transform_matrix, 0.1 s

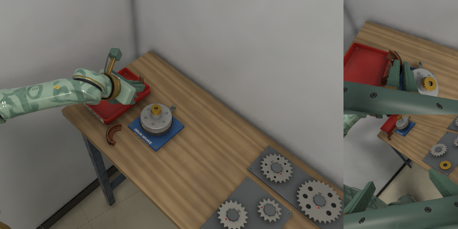R 391 -57 1081, 16 77 -62, 87 -41 -29, 110. L 595 490 947, 75 15 -65, 21 -98 3, 7. Camera 279 -40 1673, 37 44 -82, 79 -61 3
right matrix: 0.475 0.866 0.157 0.391 0.488 -0.408 0.772 -0.057 0.732 -0.290 -0.616 1.081; gripper: 0.110
left matrix: 0.628 0.213 0.749 0.595 0.156 -0.977 0.146 0.490 0.763 0.025 -0.646 0.947; gripper: 0.007

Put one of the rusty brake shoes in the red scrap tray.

right matrix: 0.475 0.866 0.157 0.392 0.489 -0.407 0.772 -0.057 0.732 -0.290 -0.617 1.081
left matrix: 0.608 0.305 0.733 0.605 0.219 -0.952 0.214 0.539 0.763 0.031 -0.646 0.925; gripper: 0.000
